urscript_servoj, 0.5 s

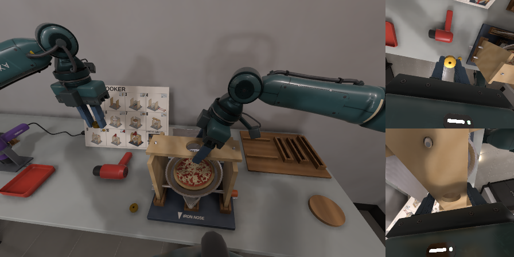R joints 96 27 -88 104 102 -68 -14, 415 28 993, 0 43 -90, -100 -1 0, 72. L joints 100 63 -81 101 -82 107 39, 437 331 1041, -1 0 -100, 0 -100 0, 25. Torso joints 356. Base. Camera 115 10 1296, 78 9 -61, 11 -99 0
servoj([1.6789, 0.4637, -1.5383, 1.8205, 1.7845, -1.1925, -0.2361]) # right
rq_move(89) # right
servoj([1.7413, 1.1050, -1.4105, 1.7659, -1.4270, 1.8684, 0.6876]) # left
rq_move(196) # left
set_torso([0.356])
set_base([0.000, 0.000, 0.0000])

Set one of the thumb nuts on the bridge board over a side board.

servoj([1.6743, 0.4646, -1.5417, 1.8220, 1.7795, -1.1881, -0.2365]) # right
rq_move(31) # right
servoj([1.7459, 0.9818, -1.4156, 1.8220, -1.3924, 1.8427, 0.8712]) # left
rq_move(214) # left
set_torso([0.357])
